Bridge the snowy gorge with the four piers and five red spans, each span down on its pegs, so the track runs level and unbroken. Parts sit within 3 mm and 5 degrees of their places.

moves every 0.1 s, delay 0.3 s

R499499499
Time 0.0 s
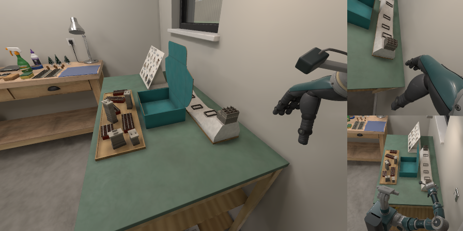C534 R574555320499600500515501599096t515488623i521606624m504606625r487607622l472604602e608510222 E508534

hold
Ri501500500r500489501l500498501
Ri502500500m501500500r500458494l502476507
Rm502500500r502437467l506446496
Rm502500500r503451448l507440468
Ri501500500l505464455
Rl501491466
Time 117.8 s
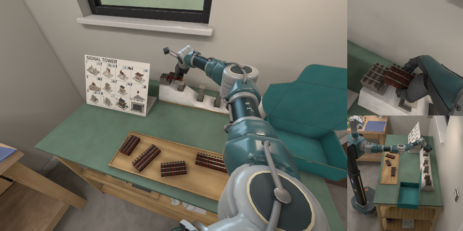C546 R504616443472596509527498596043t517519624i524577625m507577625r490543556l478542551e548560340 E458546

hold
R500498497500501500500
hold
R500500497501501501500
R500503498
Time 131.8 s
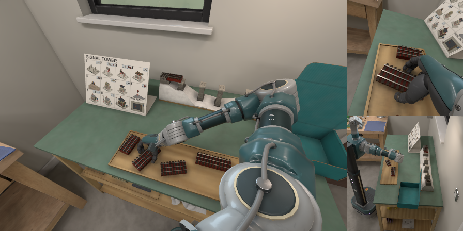C546 R470646326478594474423500564061t515508625i524586626m507583625r490540566l479539559e575565328 E458546

Rt500504500i500495500m500495500
Rt500504500i500495500m500495500
Rt500501500i500499500m500499500
Rt500509499i500497499m500497499r500500499l500500499
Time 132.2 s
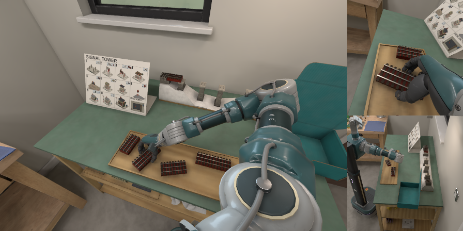C546 R470646326478594474424500564051t515512625i524580626m507576625r490540566l479539559e575565328 E458546

Rt501517498i499494499m499494498r500500497l500500497
Rt501521496i499491498m499491497
Rt501518497i499490499r500500497l500500498
Rt501519496i499488498m500489497r500500497l500500498
Rt501519497l501501498
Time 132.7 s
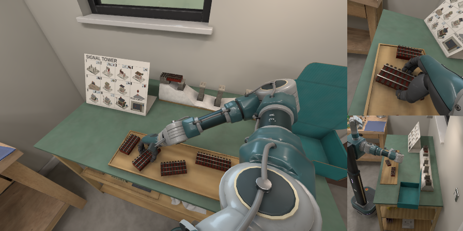C546 R470646326478594474424500564046t515516624i524578625m506575625r491540564l479540557e575565328 E458546

Rr500500497l501501498
Rr500500497l500501498
R500498498
R500488498r499501498l500500498
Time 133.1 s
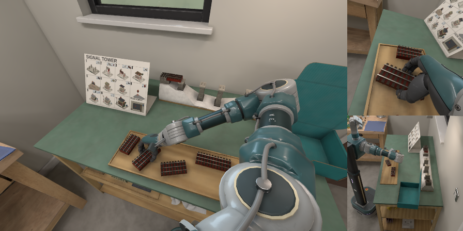C546 R470646326478594474424500564045t515516624i523577625m506574625r491540561l479540555e575565328 E458546

R501477501
R506472514500502500500
R513471528500506500500r500501499l500501499
R518474537501509500500
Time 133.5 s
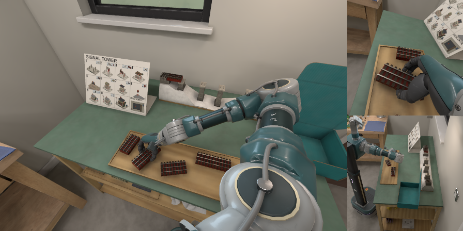C546 R470642325478594474424500564045t515516624i523577625m506574625r490540558l479541552e575565328 E458546

R520478541501511500500
R521481543500513501500r500501499
R521481544501513501500
R521482544501514500500
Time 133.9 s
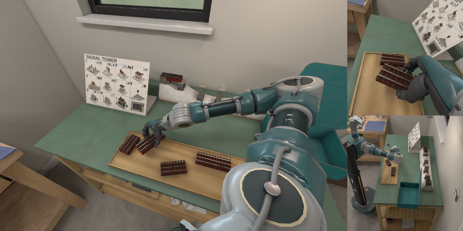C546 R476631339475594477430499572045t515516624i523577625m506574625r490541557l478542551e582560323 E458546

R521482543501514500500
R522481543501514500500
R522481542501515500500
R523481542501515500500
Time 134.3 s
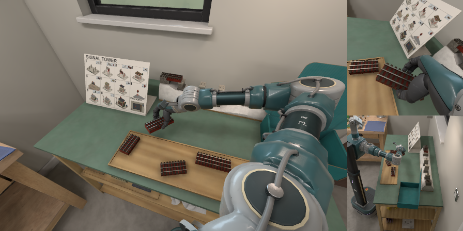C546 R485623359470594483447499585045t515516624i523577625m506574625r490542556l478542551e587557318 E458546

R524480541501515500500
R526479540501515500500
R527479539502515500500
R527481539502515500500
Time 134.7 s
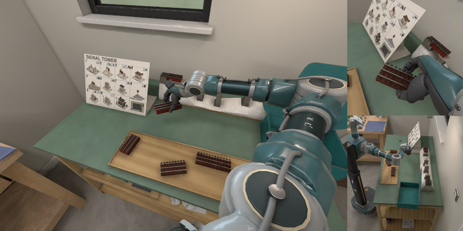C546 R495616379467594490466498594045t515516624i523577625m506574625r490542556l478542551e589556317 E458546

R527483539501515500500
R527485540501516500500
R527487541501516500500
R527489541501516499500
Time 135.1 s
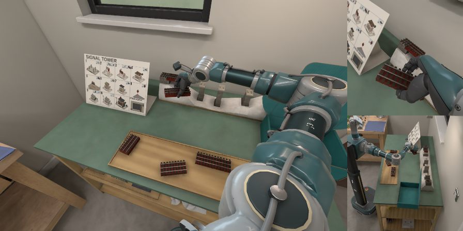C546 R506607397466594500488496599045t515516624i523577625m506574625r490542556l478542551e589556317 E458546

R527491541501516499500e485499514
R526496540501516499500
R524501537502514500500
R517508526502510500500
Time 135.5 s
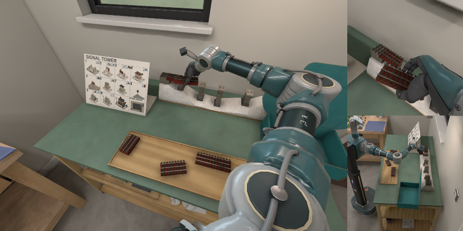C546 R518603416467594508512496599045t515516624i523577625m506574625r490542556l478542551e585556321 E458546

R510511515501505499500
R504507506501502499500
R501502500
hold
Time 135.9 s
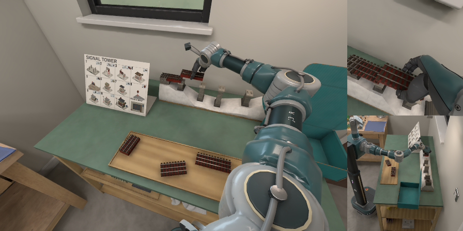C546 R528605430469594515529494595045t515516624i523577625m506574625r490542556l478542551e578558326 E458546

hold
hold
hold
hold
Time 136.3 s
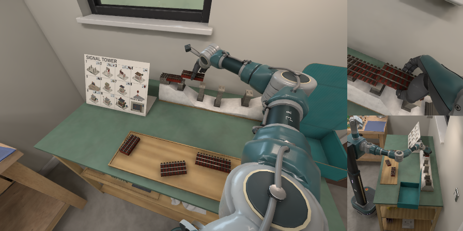C546 R528607432470594516530494595045t515516624i523577625m506574625r490542556l478542551e577558327 E458546

R499498497
hold
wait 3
R501501498499500499500
R502503497
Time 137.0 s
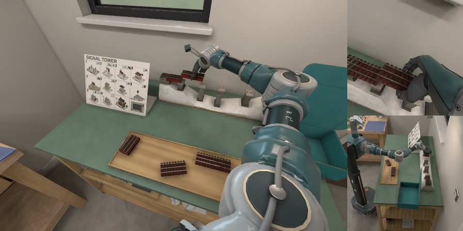C546 R528606432470594516530494595045t515516624i523577625m506574625r490542556l478542551e577558327 E458546

R502504497499500498500
R502503497
R500504498
R500504498
R500505498
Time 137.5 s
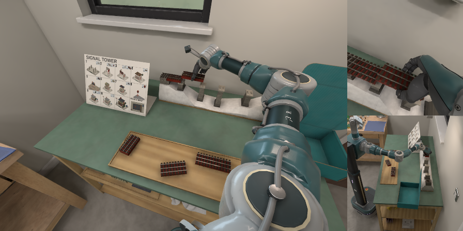C546 R529608431472595515530494595045t515516624i523577625m506574625r490542556l478542551e577558327 E458546

R499505498
R499504499
R498504499
R498504498t500519497i500490499r500501499
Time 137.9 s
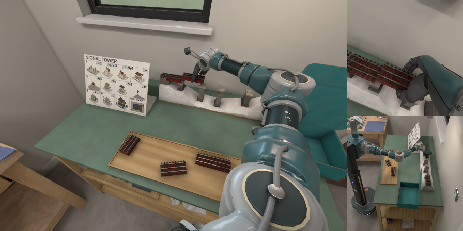C546 R529610431472595514530494595045t515516624i523577625m506574625r490542556l478542551e576559327 E458546

R499504498
R499504498
R500504498
R500505499
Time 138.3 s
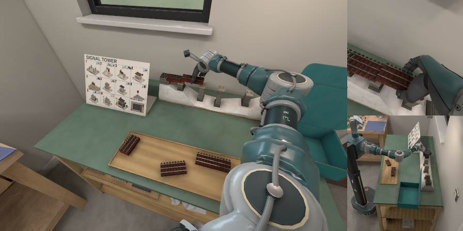C546 R529613431472595514530494595045t515516624i523577625m506574625r490542556l478542551e576559327 E458546

R500505499
hold
R500500498
hold
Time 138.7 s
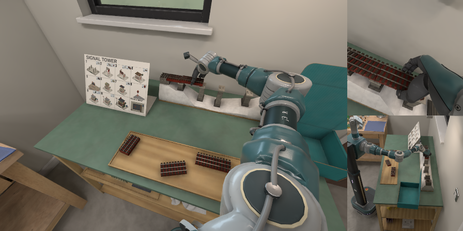C546 R529615431472595514530494595045t515516624i524577625m506574625r490543556l478542551e576560328 E458546

hold
Rt501512499i499494500m500493499
Rt500502500i500499500m500499500
Rt500499500i500501500m500501500
R499501498t500499500i500501500m500502500
Rt500499500i500502500m500502500
Rt500498500i500503500m500502500
R500498498t500493500i500507500m500508500r500499502l500499502
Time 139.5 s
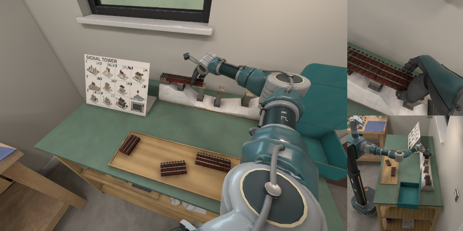C546 R529616432472595514530494595047t515514624i524578626m507575625r490543556l478542551e575560328 E458546

Rt500491500i500510500m500512500r500499503l500499503
Rr500498507l501497504
Rr500500505l501499505
Rr500499503l500500503
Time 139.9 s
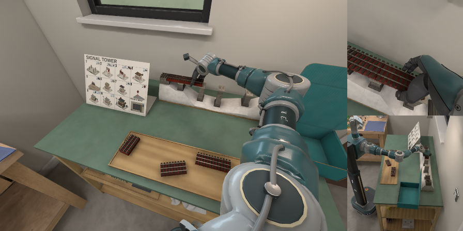C546 R528616431472595514530494595054t515511624i524581626m507579625r490542556l478541551e575560328 E458546

Rr500500502l500500503
Rr500500502
Rr500500502
Rr500500502l500500501
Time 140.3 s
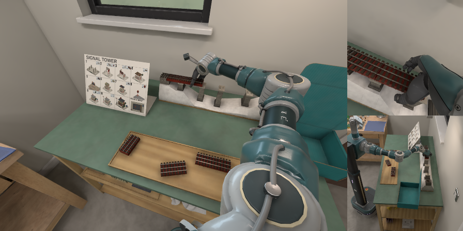C546 R528616431472595514530494595070t515504624i524589626m507589625r490541562l479540557e575560328 E458546

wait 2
R500487498t500496500i500504500m500505500
R498474497t500493500i500507500m500508500
R487465493500497498500
R474465489499493496500
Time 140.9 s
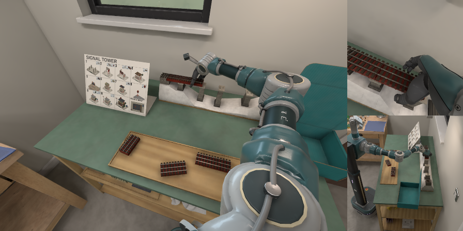C546 R529616431472595514530494595070t515504624i524589626m507589625r490541566l478539559e575560328 E458546

R462471484498488493500
R455479478498485491500
R453488472498484491500
R455495468498484491500e490496507
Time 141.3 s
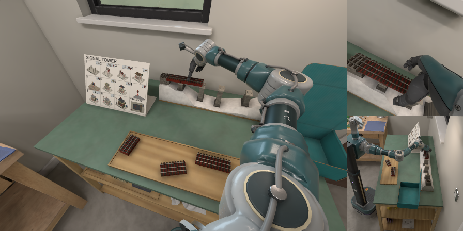C546 R521602429475596512523494597084t515497624i524596626m507596625r490541566l478539559e575558328 E458546

R457499465499484491500
R458502463500484491500
R459505462501484490500
R459507461501484490500
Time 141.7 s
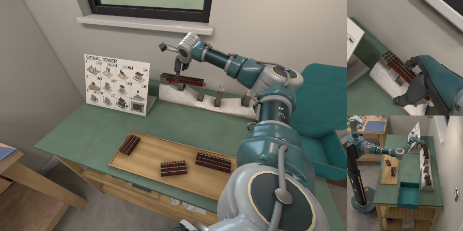C546 R502598417487599505499495600084t515497624i524596626m507597625r490541566l478539559e570557331 E458546

R461508460501484491500
R462508460502483491500e485500507
R463509460503483491500e484499507
R464510459503484491500e483500507
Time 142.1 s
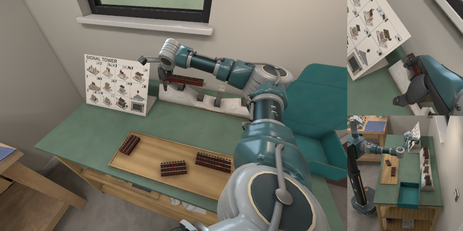C546 R484601400501600504474496596084t515497624i524596626m507597625r490541566l478539559e565557334 E458546

R465512458503484492500e481502507
R466513457504484492500
R470515456505484492500
R472517456505484492500
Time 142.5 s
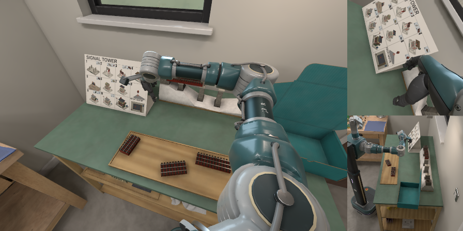C546 R469605383513599511450497587084t515497624i524596626m507597625r490541566l478539559e558557337 E458546

R475520455506484493500
R478522454506484493500e477508504
R481524454506484493500e479506504
R483526455507484494500
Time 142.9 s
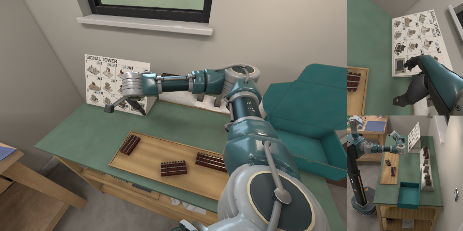C546 R457612365520595522430498572084t515497624i524596626m507597625r490541566l478539559e549559340 E458546

R486529458507485495500
R488530462507486495500
R491527473505490497500
R495521484503494498500
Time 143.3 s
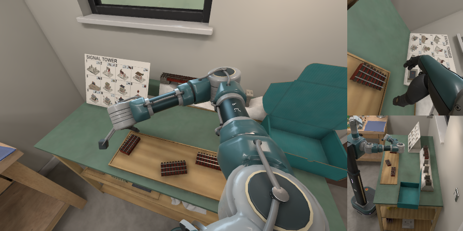C546 R449622347522590537415499553084t515497624i524596626m507597625r490541566l478539559e539563342 E458546

R499512493
hold
hold
hold
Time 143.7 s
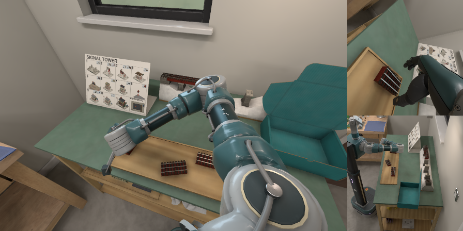C546 R446633337521586546409500541084t515497624i524596626m507597625r490541566l478539559e531570341 E458546

hold
hold
R500500500
hold
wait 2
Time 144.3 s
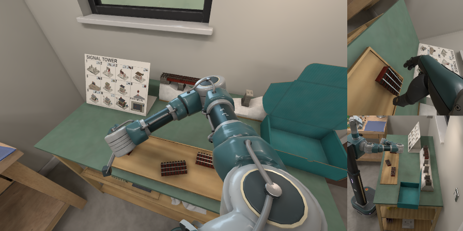C546 R446633337521587545409500541084t515497624i524596626m507597625r490541566l478539559e531570341 E458546

R499504499t500506500i500496500m500495500
R499509500500499500500
R499514500t500505500i500496500m500495500
R500517500500499500500t500505500i500496500m500495500e500505499
R500518499t500505500i500496500m500495500e500505499
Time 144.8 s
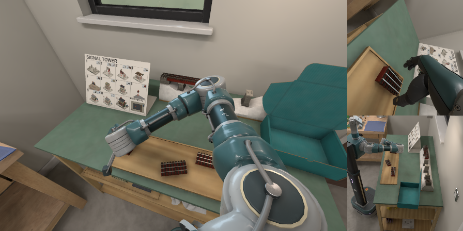C546 R446634338521587545409500541082t515498624i524595626m507595625r490541566l478539559e531571341 E458546

R500516499t500505500i500496500m500495500e501506499
R500513499t500505500i500496500m500495500
R500509498t500505500i500496500m500495500
R499504498t500505500i500496500m500495500
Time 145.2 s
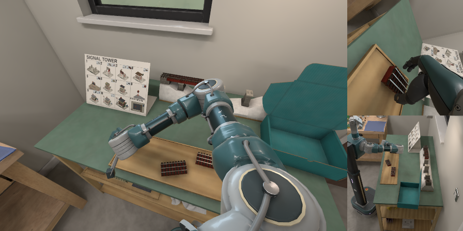C546 R446642338520587545408500540068t515506624i524589626m507588625r490541566l478539559e530573341 E458546

Rt500504500i500495500m500495500
Rt500504500m500495500
Rt500499500i500495500m500501500
Rm500501500
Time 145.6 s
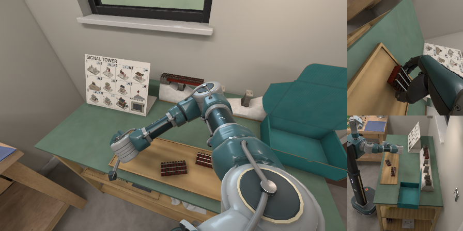C546 R445645338520587546408500540057t515511624i523585625m507582625r490541566l478539559e530576340 E458546

Ri501495500
hold
Ri501495500
hold
Ri500495500
R501500499i500495500
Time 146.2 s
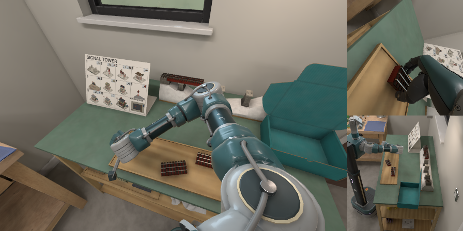C546 R445645338519587546408500540055t515511624i523581626m507582625r490541566l478539559e530576340 E458546

Ri500495500
Rt501508500i500497500m500497500
Rt501517499i499495499m499493499r500500497l501500498
Rt502523497i499492498m499490498
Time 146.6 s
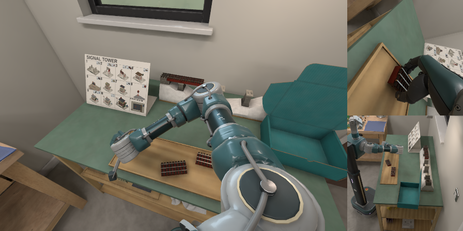C546 R446646338520587546408500540053t515511624i524576626m507582625r490541566l478539559e530576340 E458546

Rt501520497i499490498r499500497l501500497
Rt501519497i499487498m500488498r499500497
Rl500500498
Rr500500497l500500498
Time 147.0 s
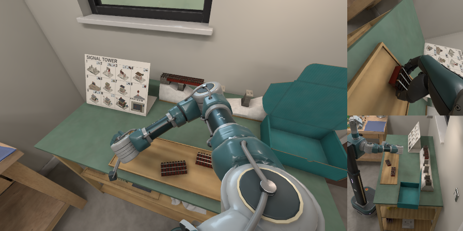C546 R446646338520587545408500540046t515516624i524575625m506579625r491541563l479539558e530576340 E458546

hold
Rt500520496i499489498r500501497l501501498
R500498499
R500488499r500501498l500501498
R502477500
R513470508501504501500
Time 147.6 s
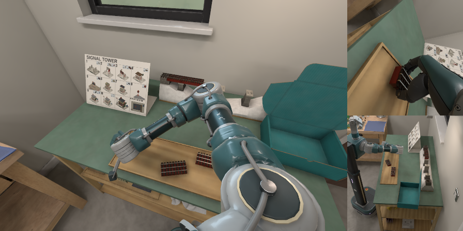C546 R446646338520587546408500540046t515515624i524573625m506578625r490541559l479540554e530576340 E458546

R526469517501510501500t502520497r500501499l500501499e527482502
R535471523500514501500e532481500
R538474526500515500500e533485497
R539476527501516500500e532487495
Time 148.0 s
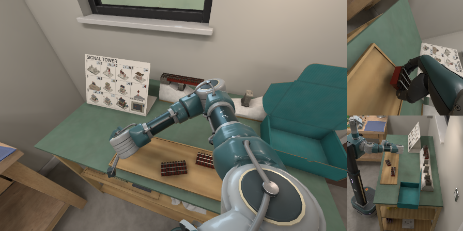C546 R448638340521587546409500542046t514515624i524573625m506578626r490541557l478541552e534572341 E458546

R539476527501516500500e533486494
R539477527501516500500e530489492
R539477527501517500500e530491491
R539478527502517501500e529491490
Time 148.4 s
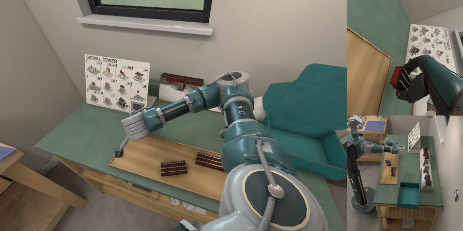C546 R464626351529587540421498561046t515515624i524573625m506578626r490542556l478542551e548565340 E458546

R539479528502516501500e528492489
R540481529501516500500e526492489
R541482529501516500500e522492489
R541484529501516500500
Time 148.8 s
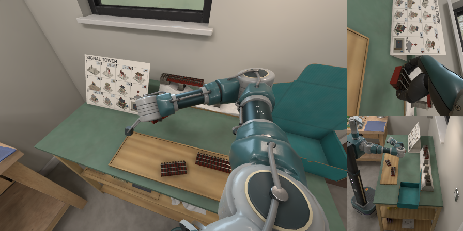C546 R481617363537587533438496578046t515515624i524573625m506578626r490542556l478542551e561561336 E458546

R542486530501517500500
R542487531502517499500
R542489531502516499500
R541490531502516500500
